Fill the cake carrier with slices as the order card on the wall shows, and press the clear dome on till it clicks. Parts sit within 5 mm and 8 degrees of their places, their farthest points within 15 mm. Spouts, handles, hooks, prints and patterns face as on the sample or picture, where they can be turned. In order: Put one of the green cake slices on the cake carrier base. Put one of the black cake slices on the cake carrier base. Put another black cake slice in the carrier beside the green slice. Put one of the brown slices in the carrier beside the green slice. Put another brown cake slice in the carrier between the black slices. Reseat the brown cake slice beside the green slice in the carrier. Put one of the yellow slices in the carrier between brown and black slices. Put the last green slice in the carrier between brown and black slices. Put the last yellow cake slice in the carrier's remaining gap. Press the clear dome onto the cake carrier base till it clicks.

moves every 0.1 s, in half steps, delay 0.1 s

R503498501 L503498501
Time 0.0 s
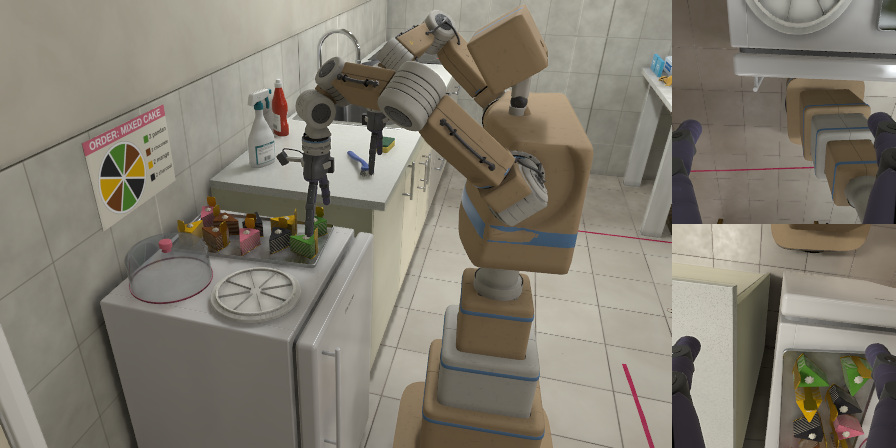C529 R528649616500600500477500403126t500426646i500574647e571568650 L489641515500600500523500597126t500575646i500426647e533566480

R503494501 L504494499
R503484501e489502505 L504486499e496492505
R503472498e484496509 L504472499e495480503
R503460498e481486508 L503460501e493468505
R503452501e486478505 L503450501e496460508
R503440501e488470501 L503438501e501454512
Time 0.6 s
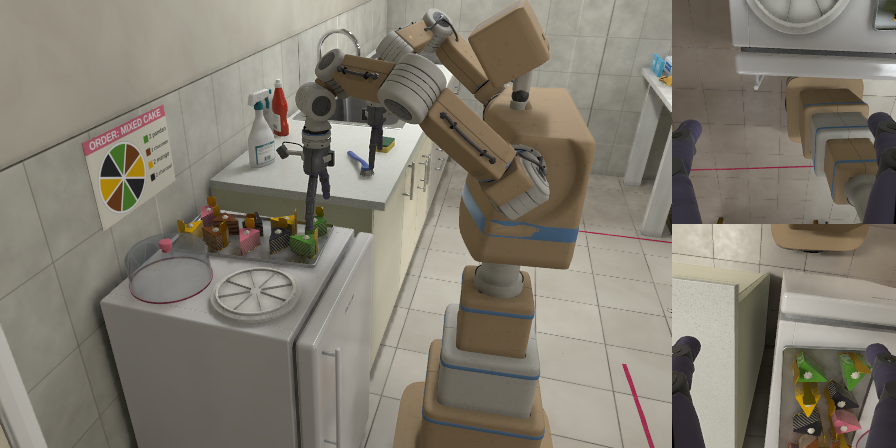C529 R528643616500600500477500403126t500426646i500574647e568565652 L489635515500600500523500597126t500575646i500426647e533560480

R503446501e490470500 L504444499e500456510
R504452499e490470500 L504454499e497460507
R503456501e492466498 L502456499e495460506
R503452501e496458498 L502452499e496460508
R502452499e499456496 L503450501e497458507
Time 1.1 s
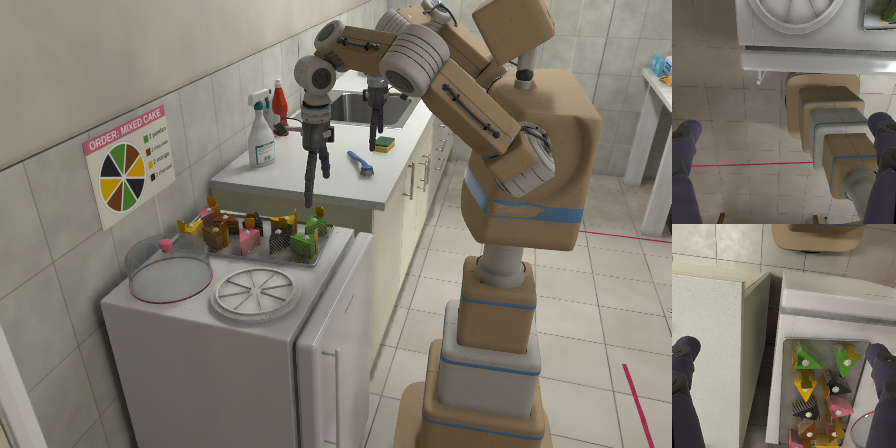C529 R528631616500600500477500403126t500426646i500574647e567558652 L489623515500600500523500597126t500575646i500426647e533550481

R503450498e499454496 L504452499e497458507
R504456499e498458497 L504456499e496462505
R503456501e496460498 L504456499e495462506
R503456501e496460498 L503456501e495462506
R502454499e498456497 L503454501e495460506
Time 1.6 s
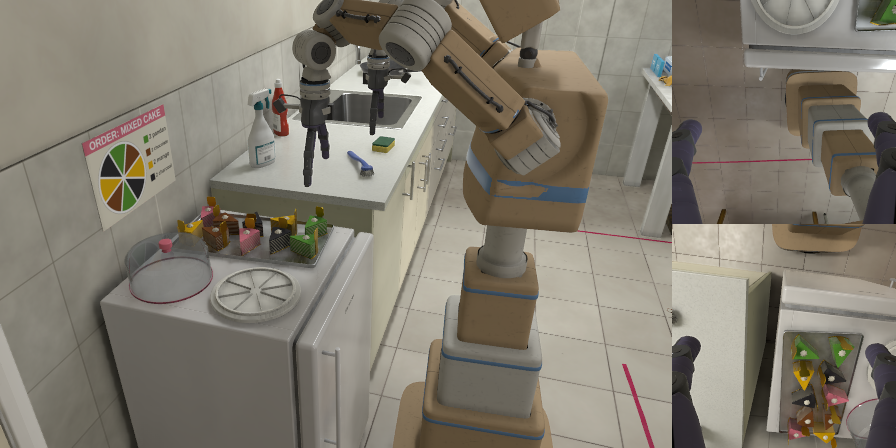C529 R528619616500600500477500403126t500426646i500574647e567544652 L489610515500600500523500597126t500575646i500426647e533537481

R504454499e498456497 L504454499e496460505
R504454499e498458497 L504454499e496460505
R504458499e496460498 L504460499e493464505
R503470501e493468500 L503470501e488472501
R503484501 L503484501
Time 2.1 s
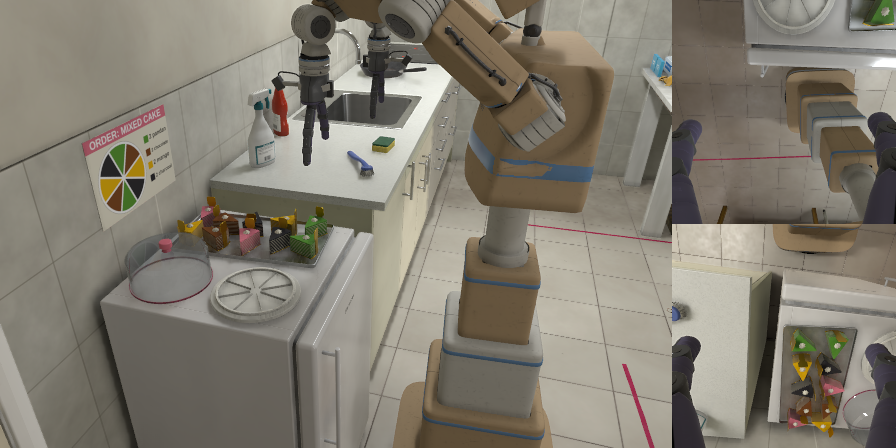C529 R528608616500600500477500403126t500426646i500574647e567533652 L489599515500600500523500597126t500575646i500426647e532527480

hold
hold
L504496499
hold
hold
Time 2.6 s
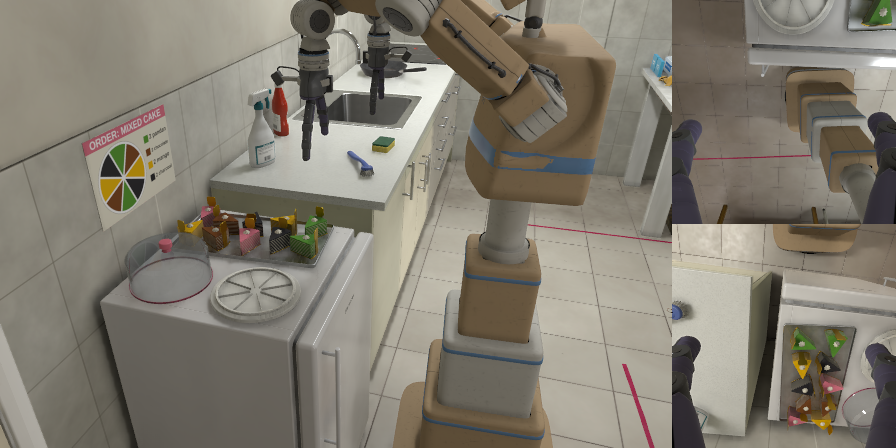C529 R528607616500600500477500403126t500426646i500574647e567533652 L489598515500600500523500597126t500575646i500426647e532527480

B500500503
B500500512
B501501523
R503498498 B501502534
B502502545
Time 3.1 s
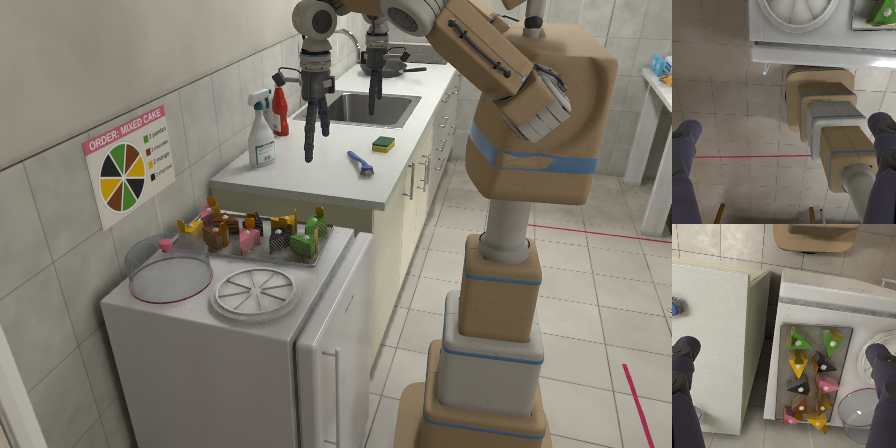C529 R526607614500600500480500402126t500426646i500574647e564533651 L491598512500600500520500598126t500575646i500426647e534527478

B502502555
B502503563
B502503570
B503503575
B503504580
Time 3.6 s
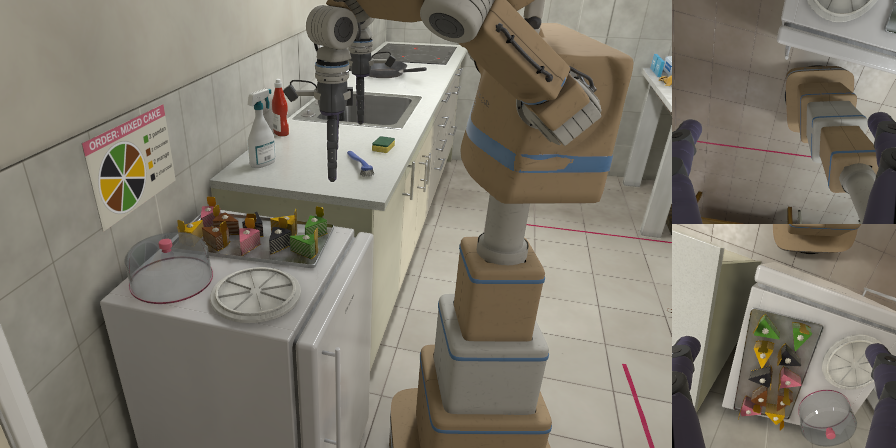C529 R513607592500600500503500400126t500426646i500574647e539533635 L501598485500600500497500600126t500575646i500426647e554527460

B502504582
L504498499 B502504586
B503504584
B503504583
B503503580
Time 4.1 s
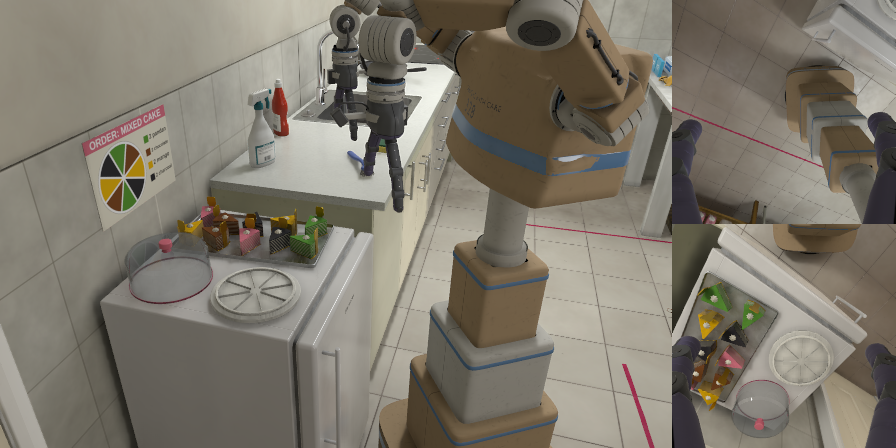C529 R504607561500600500532500405126t500426646i500574647e516533609 L524598455500600500468500595126t500575646i500426647e581526446

B502503575
B502503567
B502503560
B502502550
B501502541
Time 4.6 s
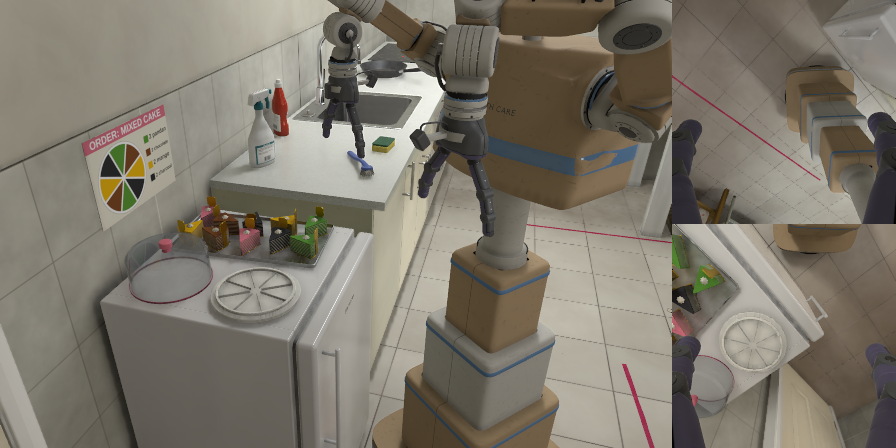C529 R504607536500600500552500415126t500426646i500574647e506533589 L547598437500600500448500585126t500575646i500426647e602526442

B501501530
B501501519
B501500510
B503499512
B508496525
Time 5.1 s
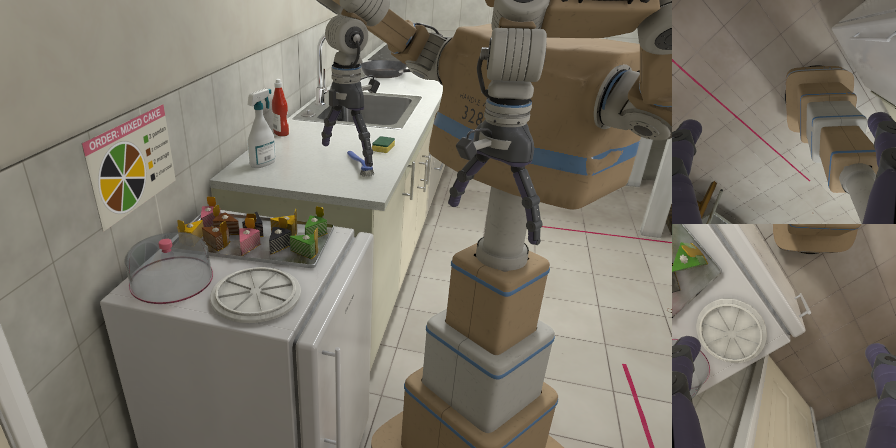C529 R505607525500600500560500420126t500426646i500574647e502533578 L558598431500600500440500580126t500575646i500426647e612527441

B514493542
B520491556
B523491565
B524490571
B523490569
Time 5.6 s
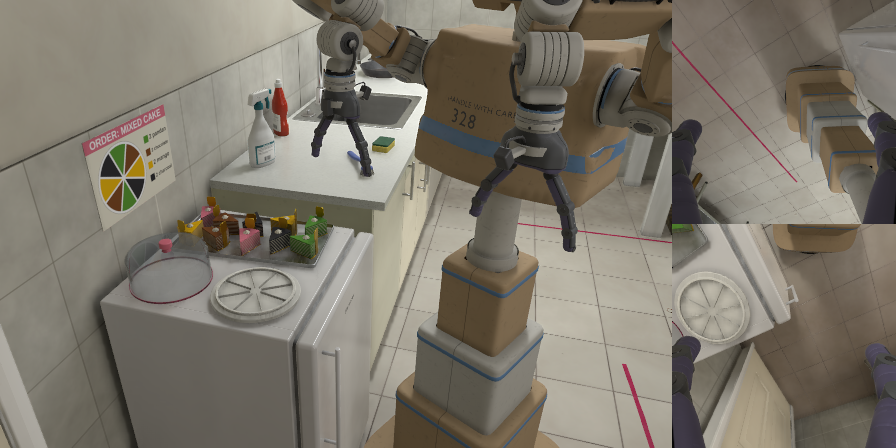C529 R500607505500600500574500432126t500426646i500574647e487533553 L569599422500600500426500568126t500575646i500426647e622527442

B522491564
B518493553
B512495537
B507497520
hold
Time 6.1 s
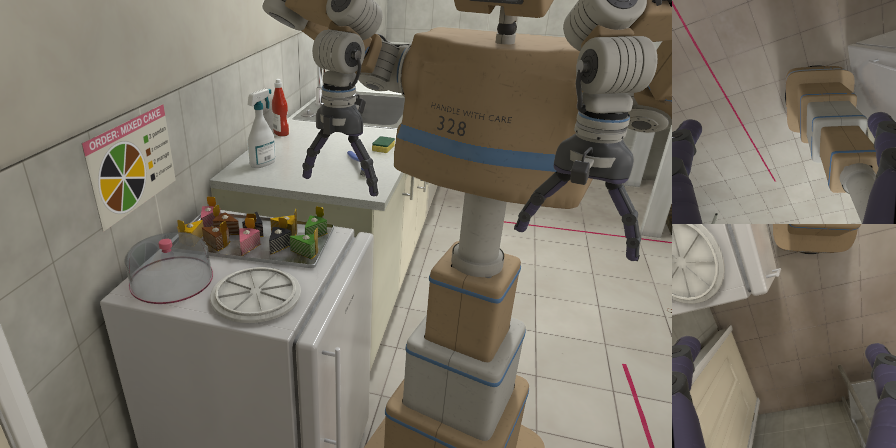C529 R501607483500600500585500447126t500426646i500574647e479533532 L584598415500600500415500553126t500575646i500426647e632526444

hold
hold
hold
hold
R497512517496498498500t500508500i500492500e484504516
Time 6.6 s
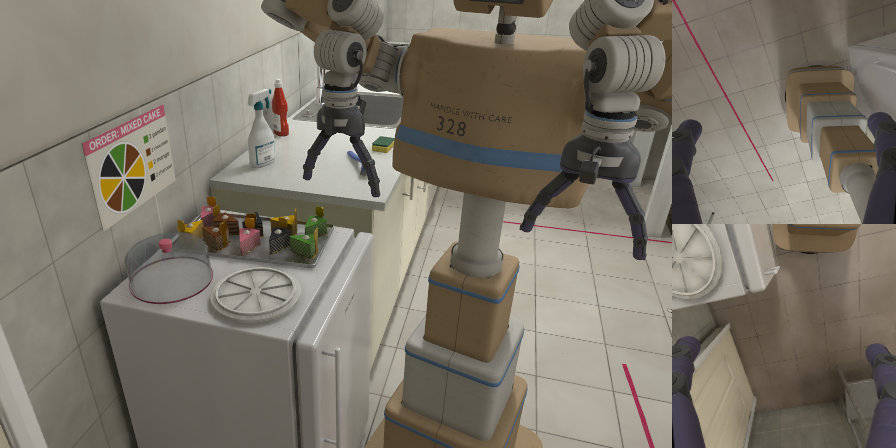C529 R501607483500600500585500448126t500426646i500574647e479533532 L585598415500600500415500552126t500575646i500426647e631526444

R495530538494498495500t500512500i500488500e465508537
R491560560492496491500t500511500i500489500e443524554 L502496506
R487582572492494491500t500508499i500490499e432546557
R486598575490494490500t500506500i500489500e431566555
R485602569490494490500t500505500i500489500
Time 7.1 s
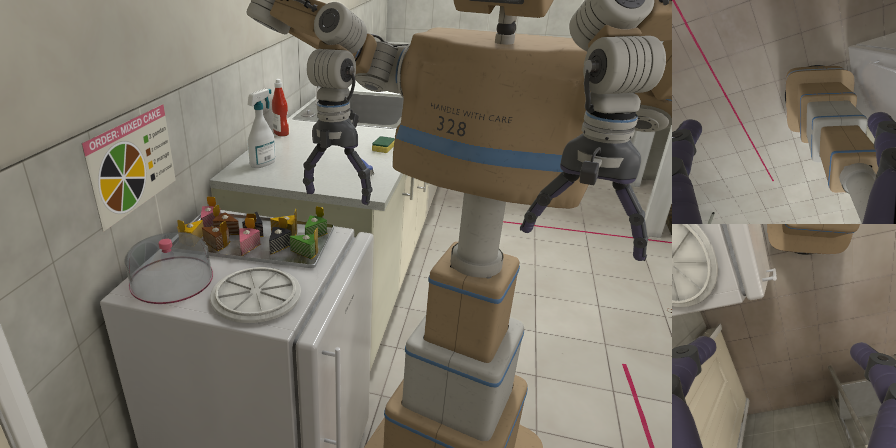C529 R499618493504600495586494450104t500439646i500560647e469537542 L585598415500600500415500553126t500575646i500426647e631526444

R470604555492494489500t500506500i500488500
R452604543493492490500t500507500i500489500
R446602545494492492500t500508500i500489500
R453598555495494493500t500508500i500488500
R459594570497494495500t500508500i500488500
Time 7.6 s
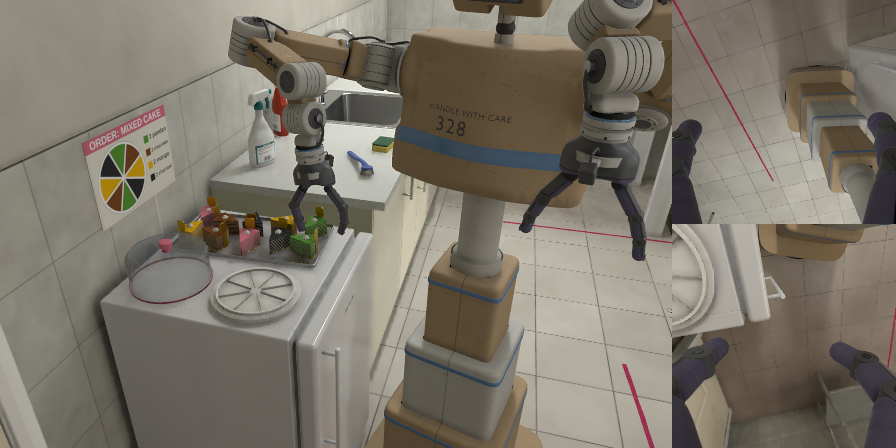C529 R489648508515598489588482457074t500451646i500541647e453562561 L584598415500600500415500553126t500575646i500426647e631526444

R461586581499492496500t500508500i500488500e488552577
R460568593502492496500t500508500i500488500e496544586
R459548602505490497500t500511500i500487500e500538595
R461524612508490497500t500512500i500487500
R467508620509490496500t500512500i500494500
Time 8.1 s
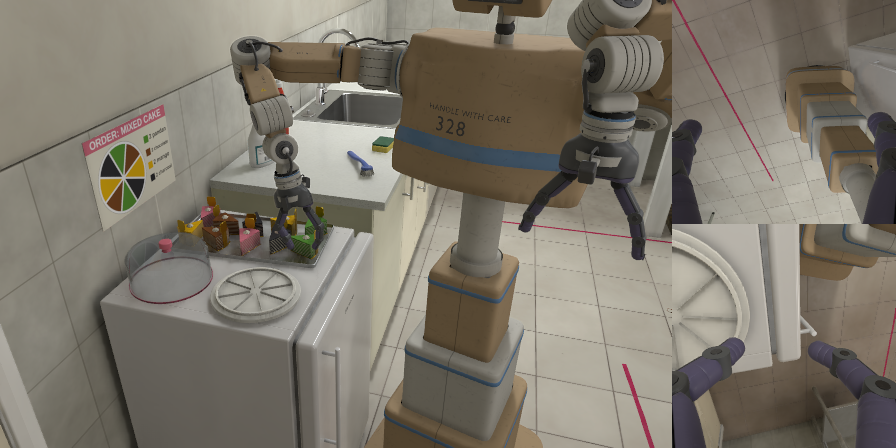C529 R479666527520598491590478462045t500463646i500525647e452572580 L584598415500600500415500553126t500575646i500426647e631526444

R480502621511490495500t500513500i500494500
R491502623513490494500t500513500
R507506619515490494500t500504499i500492498
R523510618517488493500t500512495i500480491
R543518611520486494500t500503500i500501500
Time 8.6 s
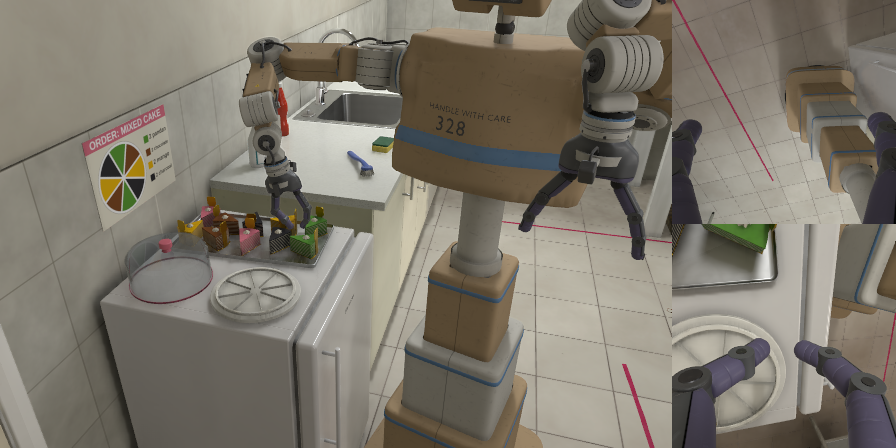C529 R475669562526597504592477468015t500481646i500513646e461577608 L584598415500600500415500553126t500575646i500426647e631527444

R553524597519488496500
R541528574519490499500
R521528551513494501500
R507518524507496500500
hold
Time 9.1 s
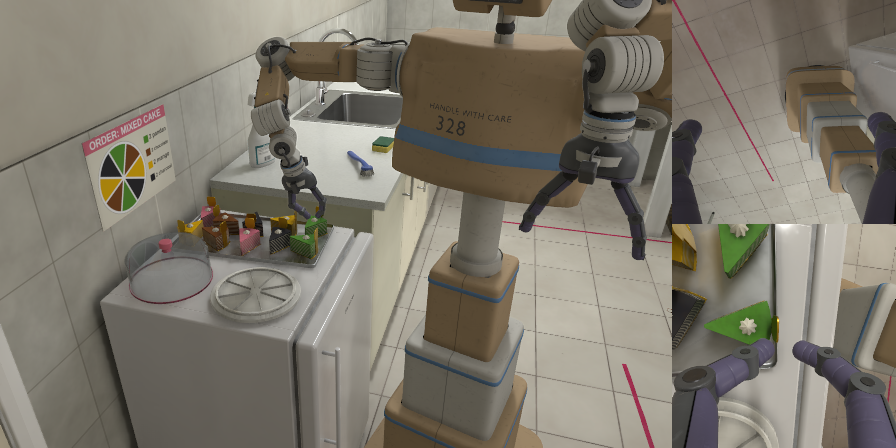C529 R483676582527594519594478473014t500484646i500515647e463578611 L584598415500600500415500553126t500575646i500426647e631527444

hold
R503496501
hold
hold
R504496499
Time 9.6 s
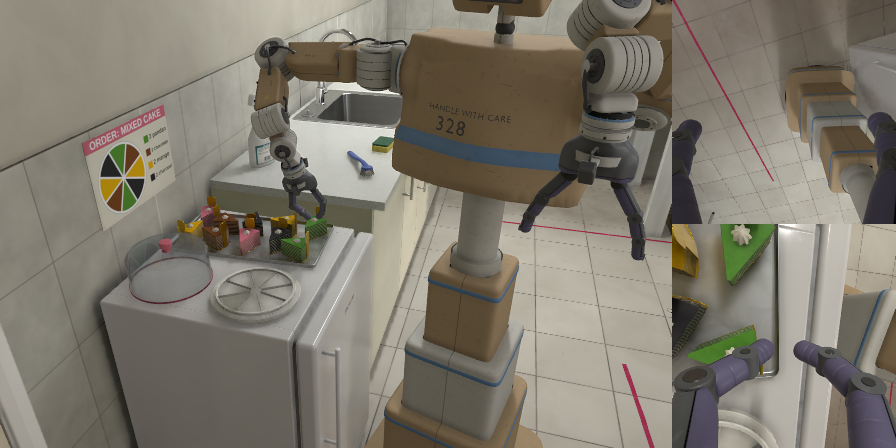C529 R483676582527594520594478473014t500484646i500515647e463578610 L584598415500600500415500553126t500575646i500426647e631527444

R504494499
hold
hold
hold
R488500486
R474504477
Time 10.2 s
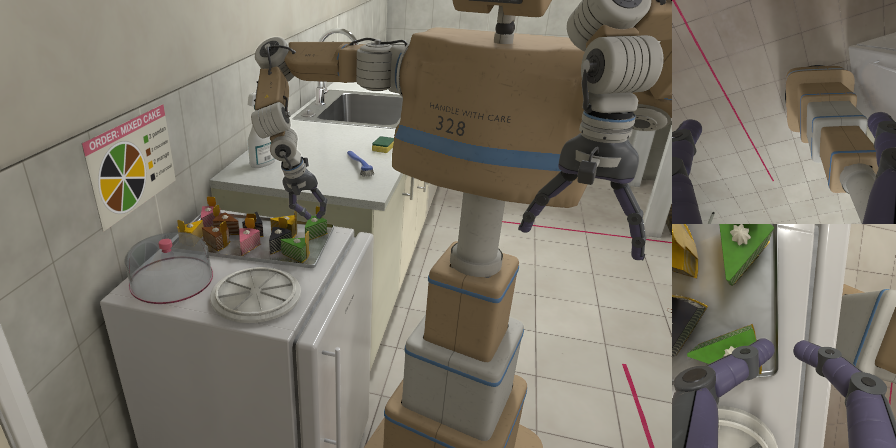C529 R483676582527594520594478473014t500484646i500515647e462578610 L584598415500600500415500553126t500575646i500426647e631527444

R473518475
R484528484
R494522492
hold
R504498502
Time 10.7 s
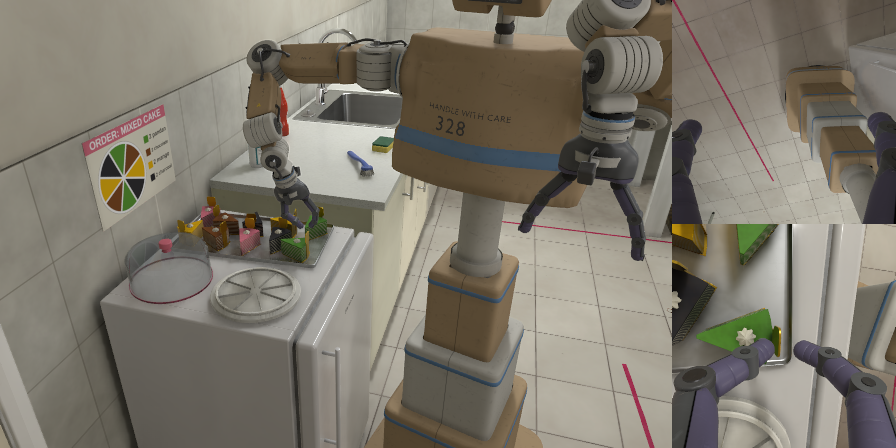C529 R478681577528594520594478473014t500484646i500515647e458578603 L584598415500600500415500553126t500575646i500426647e631527444

hold
hold
hold
R503508501
R503522501499502503500
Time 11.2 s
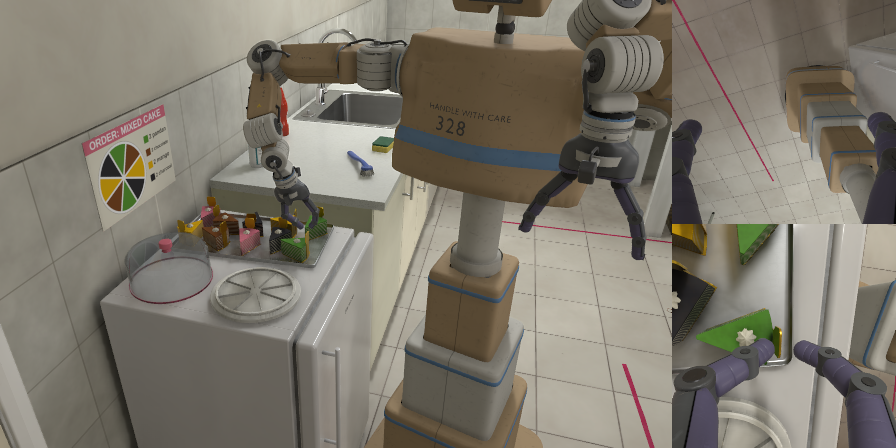C529 R478681577527594519594478473014t500484646i500515647e458578602 L584598415500600500415500553126t500575646i500426647e631527444

R503530501e495512482
R503532501t500505500i500495500e494514480
R503526501e494514480
R503516501t500505500i500495500e495508486
R503506501t500505500i500495500
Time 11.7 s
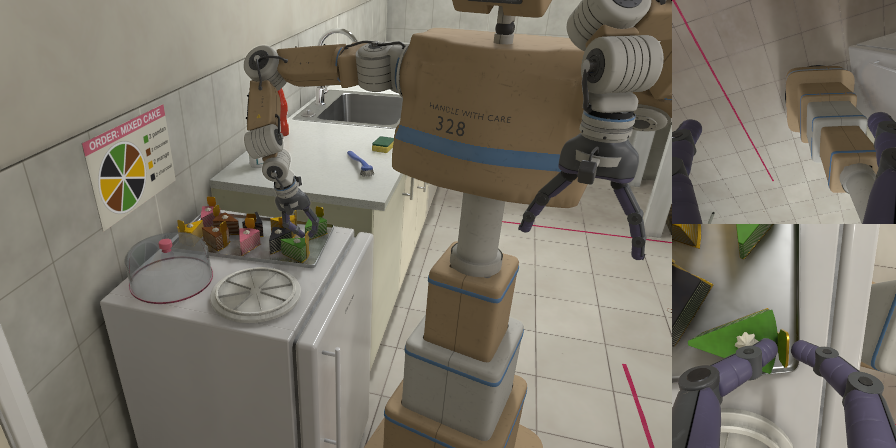C529 R478688577527594519594479473008t500488646i500512647e457581599 L584598415500600500415500553126t500575646i500426647e631527444

Rt500505500i500495500
Rt500505500i500495500
Rt500502499i500496498
Rt500504497i500491495
Rt500507495i500487493
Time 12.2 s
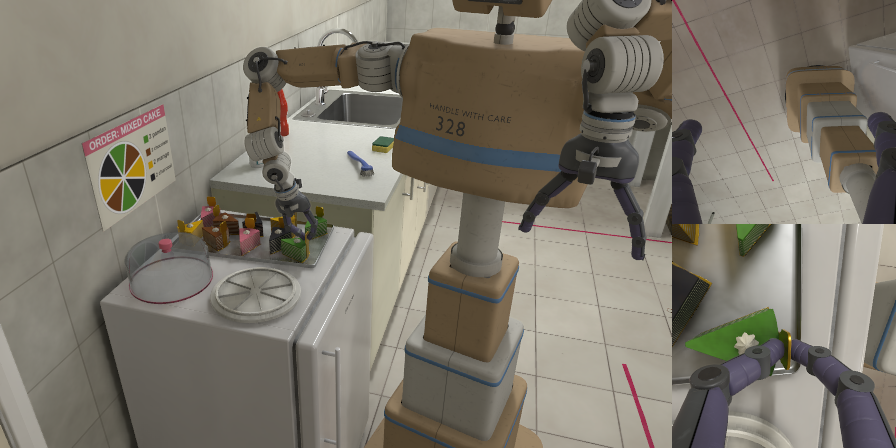C529 R478689577527594519594479473000t500492646i500508647e457581598 L584598415500600500415500553126t500575646i500426647e631527444

R503494501t500508496
R503476501
R503454501500502500500t500508497
R495430496500510500500i500489495
R482418491501522502500
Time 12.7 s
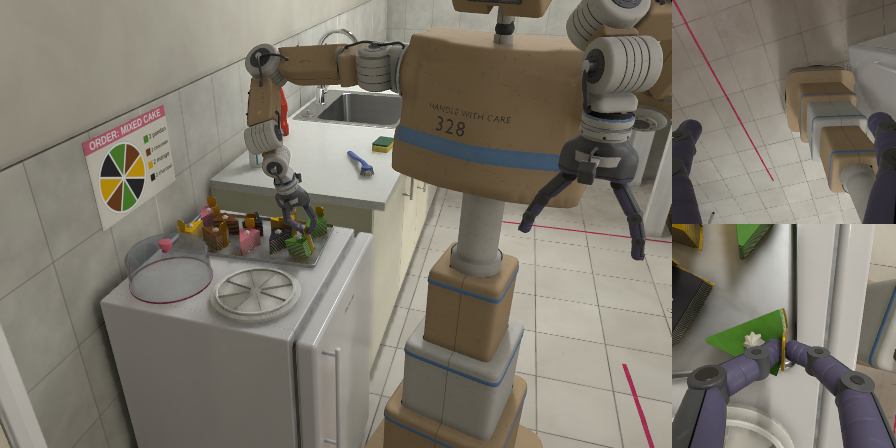C529 R478683577527595519594479472000t500493646i500507646e458580601 L584598415500600500415500553126t500575646i500426647e631527444

R449424482503540505500
R416438473506558508500
R396456465506568508500
R389466460508572509500
R396476455510576508500
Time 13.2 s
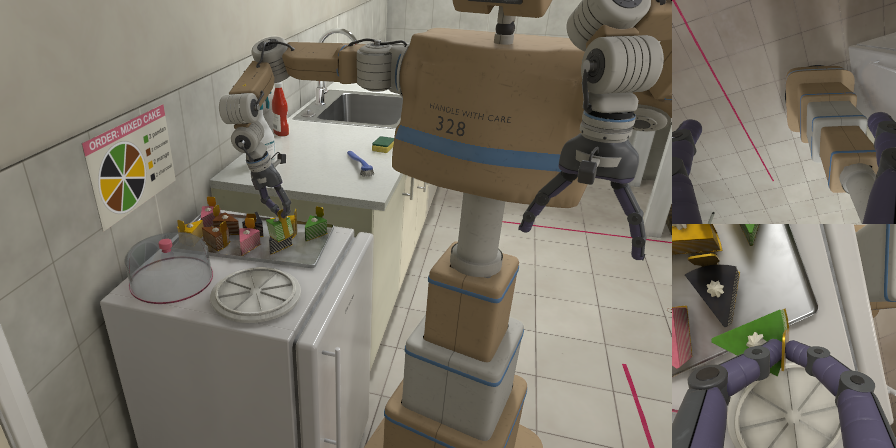C529 R460668571528596509573485434000t500493646i500507646e460576607 L584598415500600500415500553126t500575646i500426647e631527444

R407482450510580508500
R419488449512582506500
R427492451512582506500
R436496450512584504500e479496432
R444498451513582501500e485490425
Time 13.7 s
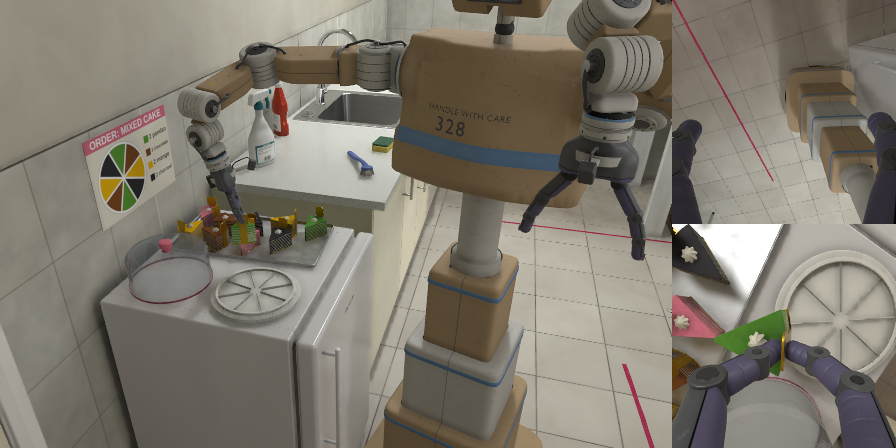C529 R435666556527596498504497400000t500493646i500507646e454576589 L584598415500600500415500553126t500575646i500426647e631527444

R449494455513582501500
R458496456512582499500
R467498460512582496500e494508443
R477500463511582495500e497506453 Le493502500
R482502467510584493500
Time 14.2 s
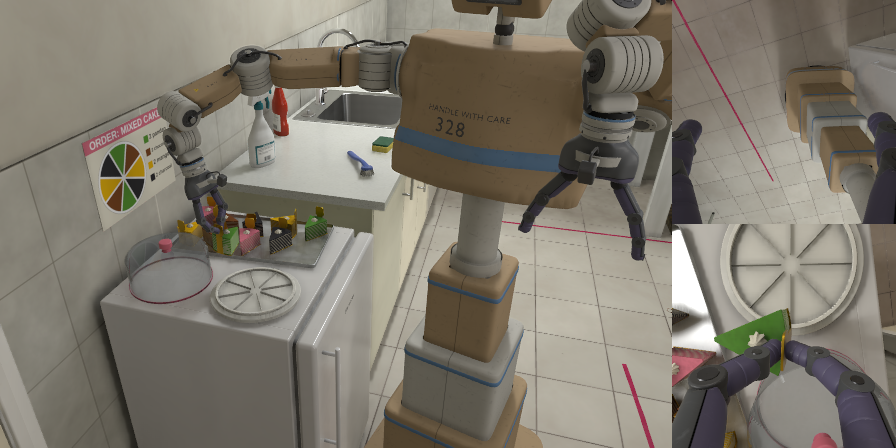C529 R424666545525596490436508423000t500493646i500507646e452576575 L584598415500600500415500553126t500575646i500426647e631527444

R494508470507584493500
R508520477504582495500
R519524485502582499500
R521532488500578500500
R515540487498572501500
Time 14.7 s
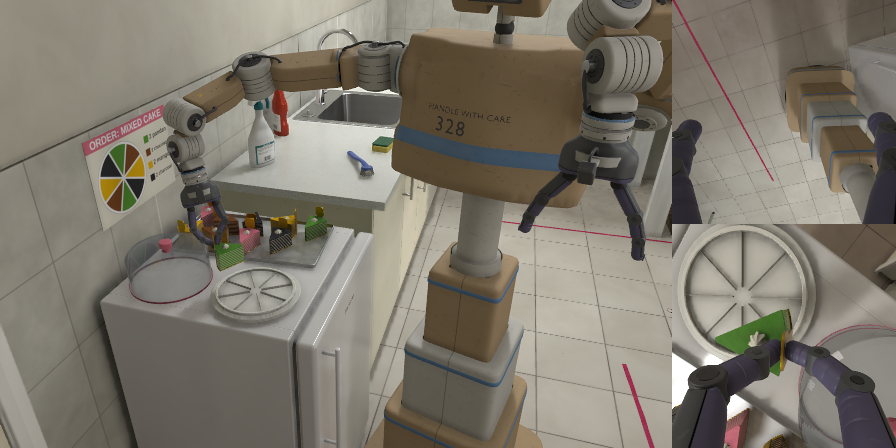C529 R424671539519596478403514478000t500493646i500507646e452580581 L584598415500600500415500553126t500575646i500426647e631526444

R508546487498552501500
R502542492498530501500
R499524496498512501500
hold
R504496502
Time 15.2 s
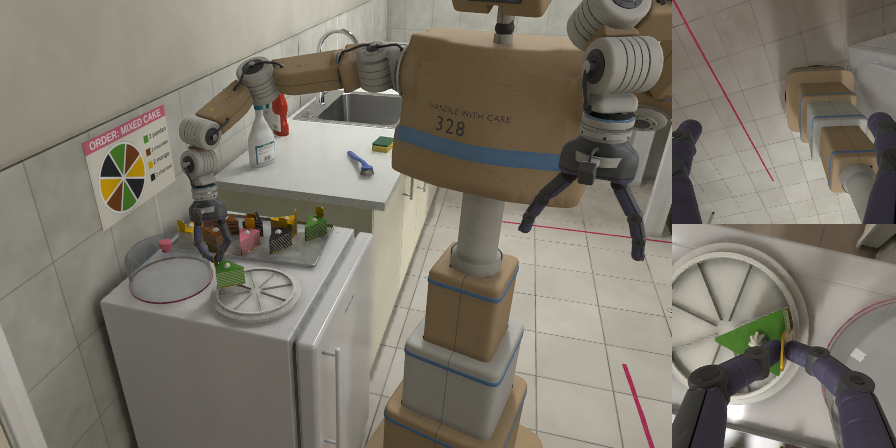C529 R424681536510596473401513510000t500493646i500507646e454584587 L584598415500600500415500553126t500575646i500426647e631527444

hold
R506498501t500509496i500490496
R507514503502500499500
R509530506501502497500
R508528504
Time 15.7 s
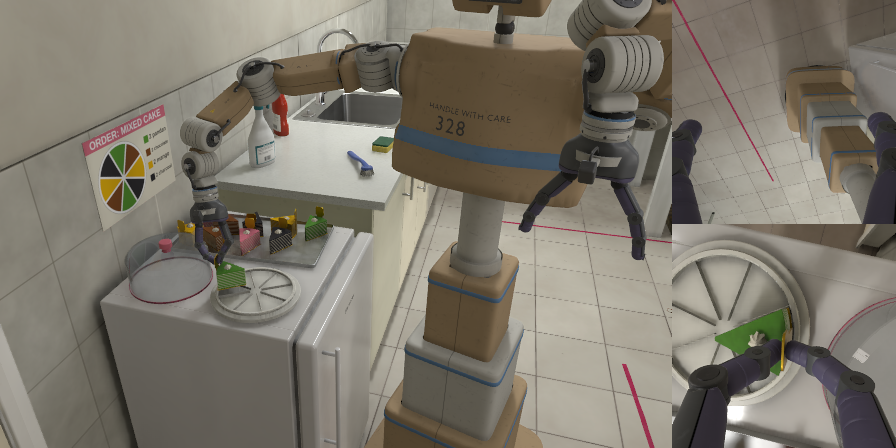C529 R425684537511596473402514511000t500493646i500507646e454586586 L584598415500600500415500553126t500575646i500426647e631527444

R505516504500500500500
R504504502
R504502502
hold
hold
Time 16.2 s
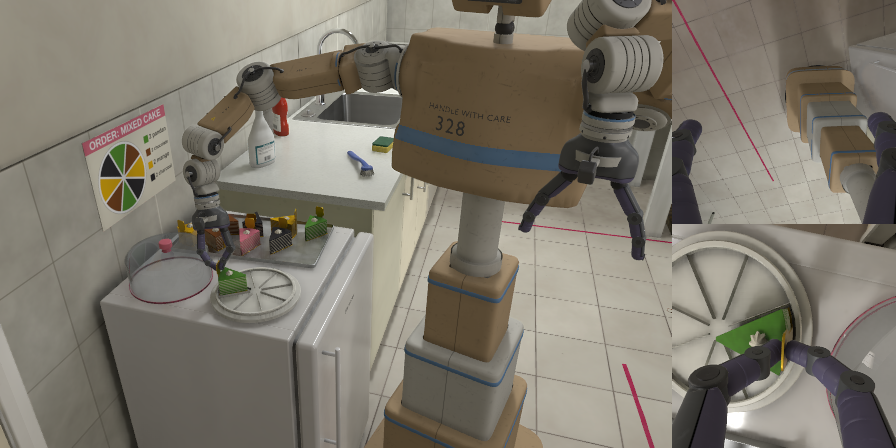C529 R425687537511596473402514511000t500493646i500507646e454588585 L584598415500600500415500553126t500575646i500426647e631527444

hold
hold
hold
R506496501
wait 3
Rt500504498i500495498
R504494502t500499500i500499500
Rt500498500i500502500
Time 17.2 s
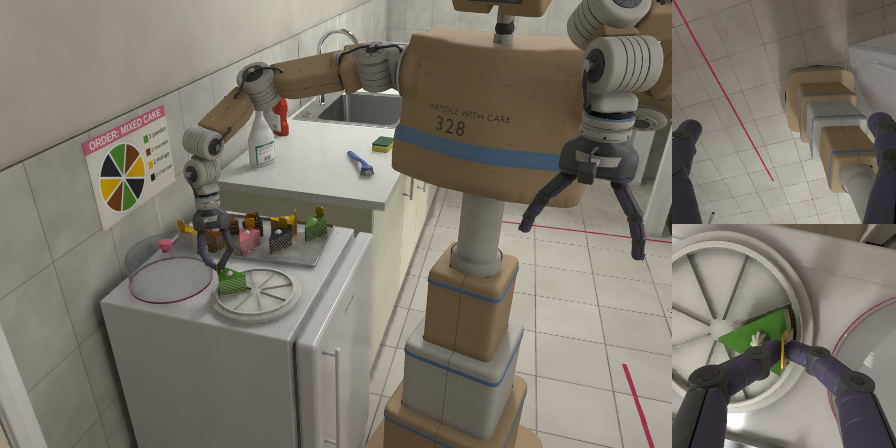C529 R426687537511596473402514511000t500493646i500507646e454588585 L584598415500600500415500553126t500575646i500426647e631527444

Rt500497500i500503500
hold
Rt500499500
R503486501t500495500i500505500
R503464501
